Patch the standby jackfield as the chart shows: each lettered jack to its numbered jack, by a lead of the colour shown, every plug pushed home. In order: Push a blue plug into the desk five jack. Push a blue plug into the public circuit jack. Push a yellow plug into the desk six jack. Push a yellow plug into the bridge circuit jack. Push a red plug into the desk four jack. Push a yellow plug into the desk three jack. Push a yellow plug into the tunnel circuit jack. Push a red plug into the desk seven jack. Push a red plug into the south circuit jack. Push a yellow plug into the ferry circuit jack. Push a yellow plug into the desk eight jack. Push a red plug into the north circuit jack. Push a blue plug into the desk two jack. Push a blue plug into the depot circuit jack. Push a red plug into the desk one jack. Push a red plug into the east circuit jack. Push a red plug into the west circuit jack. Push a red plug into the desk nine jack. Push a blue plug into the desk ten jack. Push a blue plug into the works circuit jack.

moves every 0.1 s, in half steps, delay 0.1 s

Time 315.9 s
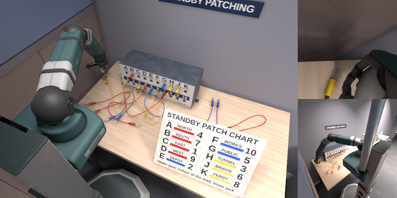C549 R410729498516595473476530592000t517541606i520550607m507545563e414606426

Rt502509494i502493495
Rt501504497i501497498m500501498
R500498497501502501500t501501498i501500499
R501498490506510503500t500497499i500505500m500499501
R503498480510520507500t500490501i499514501m500498508
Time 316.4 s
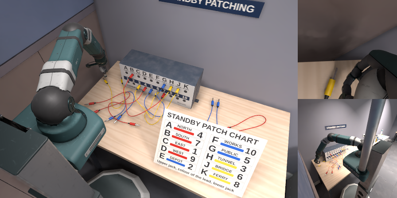C549 R410729498516595473477530593000t518540606i520550607m507547560e414605426

R504498467517534514500t499485502i497518501m500496511
R505496458524546521500t500486501i498515501m499499509
R507496450526550525500t500492500m499500506
R508498449526550528500i500502500m500501505
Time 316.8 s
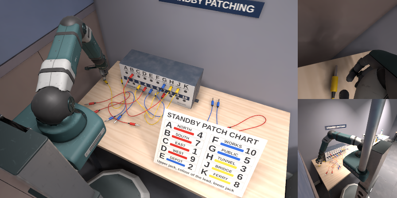C549 R410728492501599483497517599013t517527607i518567608m507543569e415597425

R508500449529550531500t499500500m500500504
R507498448529548534500t500501500i500499500
R505498446529546537500
R505500449529544539500
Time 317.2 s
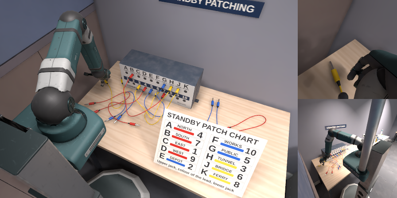C549 R411727482476597508532500595017t517525606i518569608m506544574e417593424

R505502449529542539500
R505502452527536538500t500501500i500499500
R504502462521528532500
R503502475516520524500
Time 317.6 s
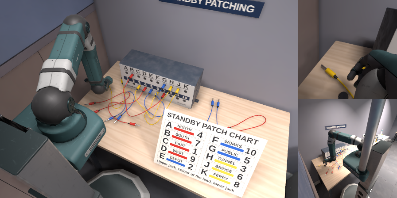C549 R411726472457582537560495580016t517525606i518569608m506544574e418598425

R501502487510510513500
hold
R499500499500500500500
R500500500
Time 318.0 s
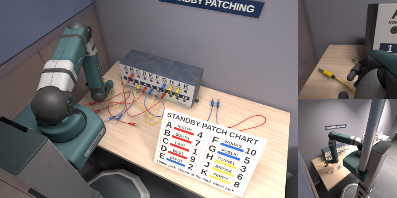C549 R411726469452574547567496574015t517526606i518568608m506544574e419603426

R500502503
R496506516
R490510535500498500500
R483516557500496500500
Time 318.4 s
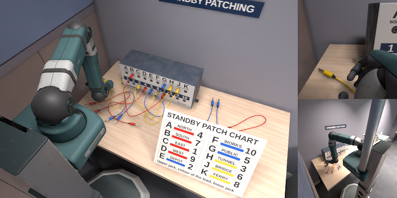C549 R411727470452574547567496574015t517526606i518568608m506544574e419603426

R482520569500496500500
R485518561499496499500
R489510545
R495504523
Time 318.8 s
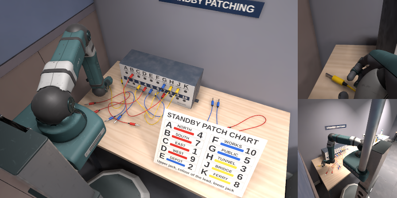C549 R407731483451574545565497576015t517526606i518568608m506544574e416607427

hold
R501500501
hold
R501502504
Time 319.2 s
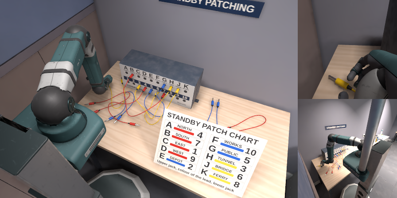C549 R406731486451574545565497576015t517526606i518568608m506544574e416608427

R504510521
R506520540
R506532545
R506538540500502500500
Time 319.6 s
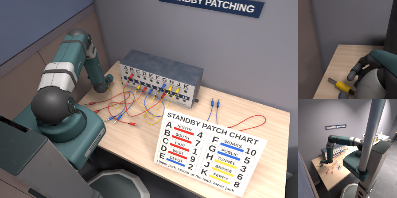C549 R407734492451574545565496576015t517526606i518568608m506544574e416611427

R506536523
R504530507
R503518500
R501506499
